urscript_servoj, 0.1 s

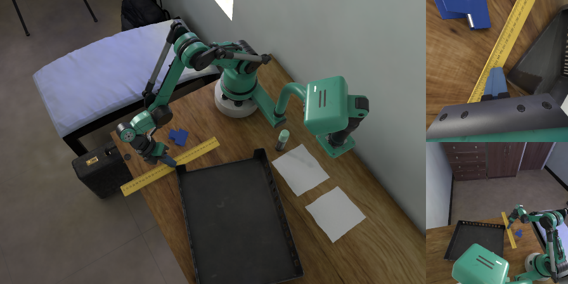R joints -4 50 148 28 112 -35, 286 96 18, -41 41 -82, -58 58 58, 0. Camera 371 471 938, -22 -37 -91, -86 51 0
servoj([-0.0654, 0.8711, 2.5764, 0.4873, 1.9619, -0.6189])
rq_move(255)

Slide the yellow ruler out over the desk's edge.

servoj([-0.0570, 0.9549, 2.4739, 0.4816, 1.9601, -0.6271])
